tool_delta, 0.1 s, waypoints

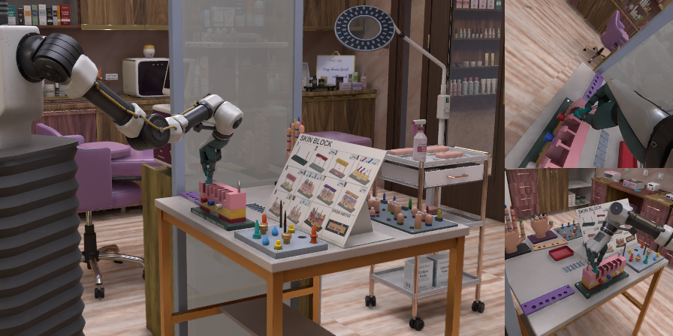R -142 446 2221, 0 100 1, -54 -1 84, 0, tips 15 37 124, 16 60 125, 7 44 65, -10 42 57, -22 41 52. Base. Camera 588, 0 19 98, 100 0 0

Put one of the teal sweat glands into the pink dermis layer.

R500500513500500501500t500499500i500501500m500500500r501499500l500500500 B500500500
